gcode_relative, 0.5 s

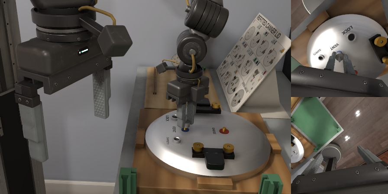R 503 -329 335, 0 0 -100, 0 -100 0, 110. L 459 153 101, 0 0 -100, 36 93 0, 24. Base. Camera 777 -625 567, -45 78 -43, 86 50 2

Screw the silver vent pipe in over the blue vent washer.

T2 G91 G1 X-0.5 Y0.5 Z-8.1 A0.0 B0.4 C0.0 S14.6
